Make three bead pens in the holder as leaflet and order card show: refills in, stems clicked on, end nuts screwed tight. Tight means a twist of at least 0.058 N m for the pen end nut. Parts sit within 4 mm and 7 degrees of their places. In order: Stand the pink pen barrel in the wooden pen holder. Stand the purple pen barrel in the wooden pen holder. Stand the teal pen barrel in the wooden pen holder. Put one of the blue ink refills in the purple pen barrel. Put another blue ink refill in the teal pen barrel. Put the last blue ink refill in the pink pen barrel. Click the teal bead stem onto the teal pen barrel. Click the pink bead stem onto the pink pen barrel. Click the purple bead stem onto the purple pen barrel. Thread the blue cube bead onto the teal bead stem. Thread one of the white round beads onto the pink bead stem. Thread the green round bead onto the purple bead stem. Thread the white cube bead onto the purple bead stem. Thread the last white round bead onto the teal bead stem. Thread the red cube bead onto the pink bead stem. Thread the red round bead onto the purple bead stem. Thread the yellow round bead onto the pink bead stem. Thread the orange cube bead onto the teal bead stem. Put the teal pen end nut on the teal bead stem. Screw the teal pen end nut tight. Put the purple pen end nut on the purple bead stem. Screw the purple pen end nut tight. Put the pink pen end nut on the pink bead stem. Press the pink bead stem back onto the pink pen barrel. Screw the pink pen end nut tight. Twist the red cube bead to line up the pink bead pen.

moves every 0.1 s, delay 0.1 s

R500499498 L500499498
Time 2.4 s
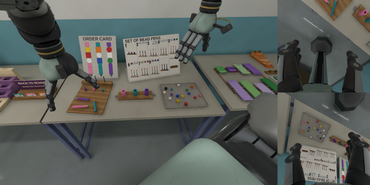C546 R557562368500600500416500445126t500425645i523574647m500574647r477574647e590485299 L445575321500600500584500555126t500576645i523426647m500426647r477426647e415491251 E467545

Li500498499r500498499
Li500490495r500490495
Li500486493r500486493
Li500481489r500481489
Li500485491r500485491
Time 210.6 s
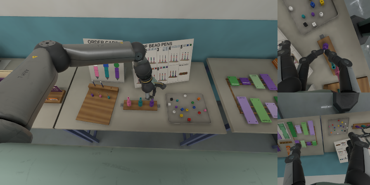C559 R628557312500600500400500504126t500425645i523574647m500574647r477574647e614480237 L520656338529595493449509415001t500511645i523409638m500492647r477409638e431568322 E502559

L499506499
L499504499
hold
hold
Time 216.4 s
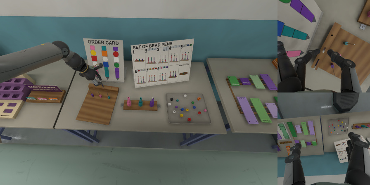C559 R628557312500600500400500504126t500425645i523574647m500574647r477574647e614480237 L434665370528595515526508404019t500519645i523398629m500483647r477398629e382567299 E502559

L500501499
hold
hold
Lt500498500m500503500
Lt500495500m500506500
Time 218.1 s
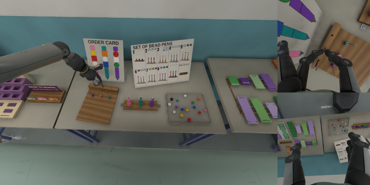C559 R628557312500600500400500504126t500425645i523574647m500574647r477574647e614480237 L434665370528595515526508404001t500511645i523404635m500493647r477402633e382567299 E502559

L515468490500504499500i500501501r500505503
L532470481500508499500
L545476477500510499500i500499499e506491508
L552482476500510499500i500497498r500501501e512494513
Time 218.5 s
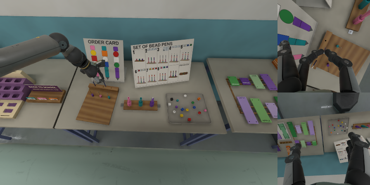C559 R628557312500600500400500504126t500425645i523574647m500574647r477574647e614480237 L441653366530594514520508402001t500511645i523407637m500493647r477408637e380563298 E502559

L556485476500511499500e517498516
L558485475500512499500e521501518
L557485475501513499500e524499520
L556484475501513500500e527497521
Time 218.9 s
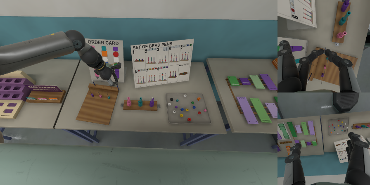C559 R628557312500600500400500504126t500425645i523574647m500574647r477574647e614480237 L468645355533594508501508400001t500511645i523405636m500493647r477409638e386561304 E502559

L553484474502513501500e530497521
L550485473502513501500e530496519
L543489474501511500500e529496517
L534493478501509500500
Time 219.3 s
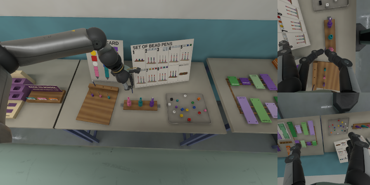C559 R628557312500600500400500504126t500425645i523574647m500574647r477574647e614481237 L491639344534594504482511402001t500511645i523405636m500493647r477409638e399560313 E502559

L523499483501507500500
L514503489500504500500
L505504494500502500500
hold
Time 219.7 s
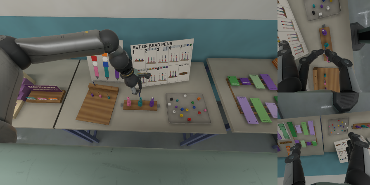C559 R628557312500600500400500504126t500425645i523574647m500574647r477574647e614480237 L501639338534594502473512404001t500511645i523405636m500493647r477409638e406560317 E502559

L499500499500500499500
hold
hold
hold
hold
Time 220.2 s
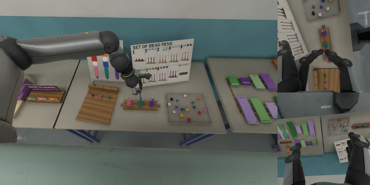C559 R628557312500600500400500504126t500425645i523574647m500574647r477574647e614480237 L501639338534594502473512404001t500511645i523405636m500493647r477409638e407560317 E502559

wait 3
L498499499
hold
L498499499
hold
hold
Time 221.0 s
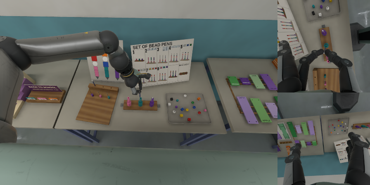C559 R628557312500600500400500504126t500425645i523574647m500574647r477574647e614480237 L500639338534594502473512404001t500511645i523405636m500493647r477409638e406560317 E502559

L501501498500500501500
L503502498
L503502498501500501500
L501502498
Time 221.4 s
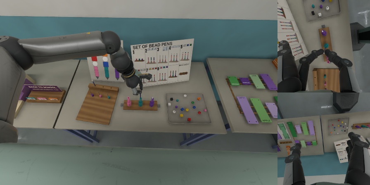C559 R628557312500600500400500504126t500425645i523574647m500574647r477574647e614480237 L502640338533594502473512404001t500511645i523405636m500493647r477409638e408560317 E502559

L500503498
L499504499
L498506499
L498509499
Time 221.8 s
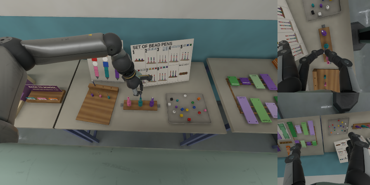C559 R628557312500600500400500504126t500425645i523574647m500574647r477574647e614480237 L502642338533594503473512404001t500511645i523405636m500493647r477409638e409561318 E502559

L499511499
L499513499
L498515499
L498516500500500499500
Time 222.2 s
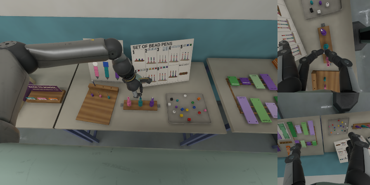C559 R628557312500600500400500504126t500425645i523574647m500574647r477574647e614480237 L502647338533594503473512404001t500511645i523405636m500493647r477409638e409564317 E502559

L499515499
L498514499
L498512499501500499500
L498511499
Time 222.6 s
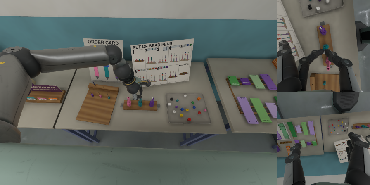C559 R628557312500600500400500504126t500425645i523574647m500574647r477574647e614480237 L501654338534594502473512404001t500511645i523405636m500493647r477409638e409568316 E502559

L498509499
L499508500
L499507500
L499505499e500500500
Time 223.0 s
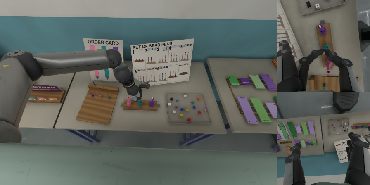C559 R628557312500600500400500504126t500425645i523574647m500574647r477574647e614480237 L501659338534594503473513404001t500511645i523405636m500493647r477409638e409571315 E502559

hold
hold
hold
Lt500497499i500499499m500505498
Lt500499500i500499500m500502500
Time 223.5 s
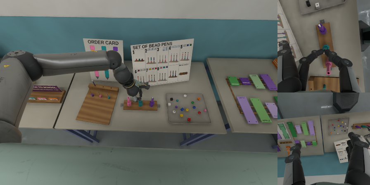C559 R628557312500600500400500504126t500425645i523574647m500574647r477574647e614480237 L501660338534594503473513405001t500511645i523405636m500493647r477409638e409571315 E502559

Lt500501500m500499500
Li500499500
Lt500501500
Lt500501500m500499500
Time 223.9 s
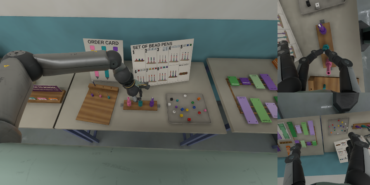C559 R628557312500600500400500504126t500425645i523574647m500574647r477574647e614480237 L501660338534594503473513405003t500513645i523404635m500492647r477409638e409571315 E502559

Lt500504500m500497500
Lt500507500i500497498m500492500r500496497
Li500494495r500492495
Lt500503500r500491494
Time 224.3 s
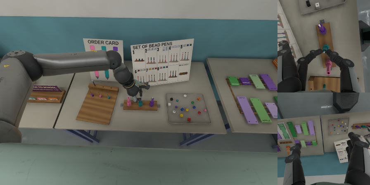C559 R628557312500600500400500504126t500425645i523574647m500574647r477574647e614480237 L501660338534594503473513405012t500517645i523404635m500487647r477407637e409571315 E502559

Li500495496r500493495
Li500497497m500499499
L499498499i500498498r500498498
L499493499i500498498r500497498
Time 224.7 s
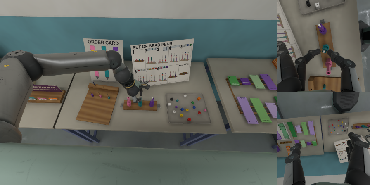C559 R628557312500600500400500504126t500425645i523574647m500574647r477574647e614480237 L501660338534594503473513404018t500519645i523400631m500484647r477400631e409571315 E502559

L497487500499499500500i500496496r500497497
L486485504499496500500r500498498
L473486509498494500500
L459490515497491500500
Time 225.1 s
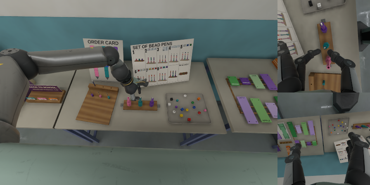C559 R628557312499600500400499504126t500425645i523574647m500574647r477574647e614480237 L497655339534594503477512403018t500519645i523400631m500483646r477398629e406569315 E502559

L450494518497489500500e470490486
L446497521497488501500
L446499521497488501500
L445500522498488501500
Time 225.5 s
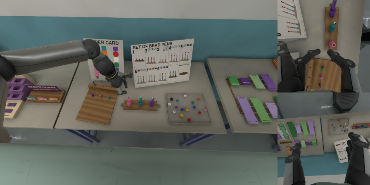C559 R628557312500600500400500504126t500425645i523574647m500574647r477574647e614480237 L476652348532595504493507400018t500519645i523400632m500483646r477397629e394565309 E502559

L446501522499489501500
L445501523499490501500e483493487
L446501523500491501500e486493489
L446501524501491500500e487495489
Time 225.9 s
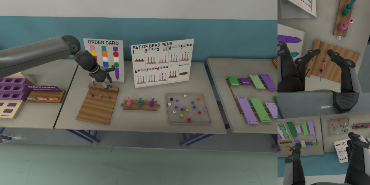C559 R628557312500600500400500504126t500425645i523574647m500574647r477574647e614481237 L455653356530595507508505400018t500519645i523400632m500483646r477397629e384563302 E502559

L448502522501493500500e489497489
L454501519502495500500e492497492
L458501517502495500500
L464502514502495500500
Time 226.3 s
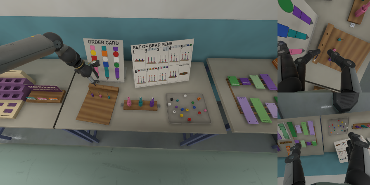C559 R628557312500600500400500504126t500425645i523574647m500574647r477574647e614481237 L431654367529595512519506402018t500519645i523400632m500483646r477397629e379561297 E502559

L471504511501496500500
L480508507501497501500
L490510504501498501500
L496507501
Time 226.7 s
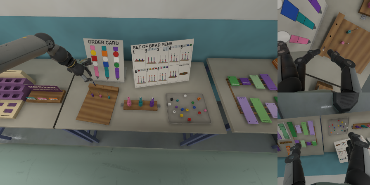C559 R628557312500600500400500504126t500425645i523574647m500574647r477574647e614481237 L420657372528595514524507403018t500519645i523400632m500483646r477397629e378562295 E502559

L500501499500499500500
hold
hold
hold
hold
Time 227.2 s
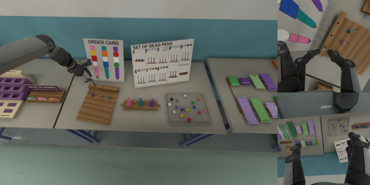C559 R628557312500600500400500504126t500425645i523574647m500574647r477574647e614480237 L419658372528595515526508404018t500519645i523400632m500483646r477397629e378562296 E502559

hold
L501500499
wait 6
L500504499
L500509499
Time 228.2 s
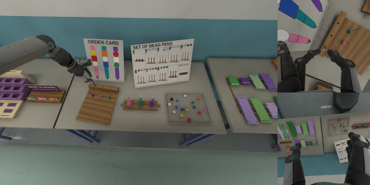C559 R628557312500600500400500504126t500425645i523574647m500574647r477574647e614480237 L419659372528595515526508404018t500519645i523400632m500483646r477397629e378563296 E502559

L500511499
L500511500
L500510500
L500507499
